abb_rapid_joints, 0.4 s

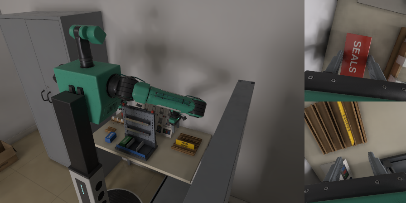R joints 54 57 -90 98 61 -63 -34, 512 -351 186, 5 -2 -100, -99 12 -5, 59. L joints 41 21 -47 38 61 -53 -83, 706 286 64, 20 -24 -95, -98 -12 -17, 55. Torso joints 923. Base. Camera -706 -856 1149, 76 44 -48, 49 -87 -4
T_ROB_R: MoveAbsJ [54.4,57.0,-90.2,98.4,61.1,-62.8,-34.0], vmax, fine, tool0;
T_ROB_R: g_MoveTo 59.0;
T_ROB_L: MoveAbsJ [41.1,20.6,-47.5,38.2,61.2,-53.3,-82.6], vmax, fine, tool0;
T_ROB_L: g_MoveTo 55.1;
Set_torso [922.9];
Set_base [0.0,0.0,0.0];

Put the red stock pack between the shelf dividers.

T_ROB_L: MoveAbsJ [41.4,22.4,-49.9,41.6,62.5,-54.1,-80.0], vmax, fine, tool0;
T_ROB_L: g_MoveTo 53.2;
